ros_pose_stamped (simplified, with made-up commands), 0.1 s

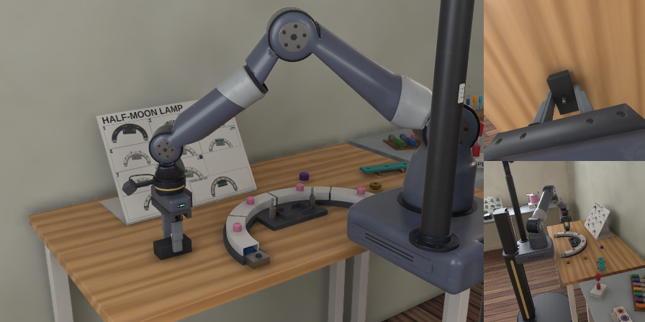R 372 478 27, 0 0 -100, 100 -6 0, 38. Base. Camera -697 984 612, 80 -51 -32, -55 -84 -1
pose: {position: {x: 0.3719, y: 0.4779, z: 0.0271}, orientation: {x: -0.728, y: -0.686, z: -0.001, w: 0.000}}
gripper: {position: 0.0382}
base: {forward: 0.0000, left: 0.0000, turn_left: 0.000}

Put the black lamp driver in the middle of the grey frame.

pose: {position: {x: 0.3717, y: 0.4783, z: 0.0352}, orientation: {x: -0.727, y: -0.686, z: -0.002, w: 0.000}}
gripper: {position: 0.0304}
base: {forward: 0.0002, left: -0.0002, turn_left: 0.000}
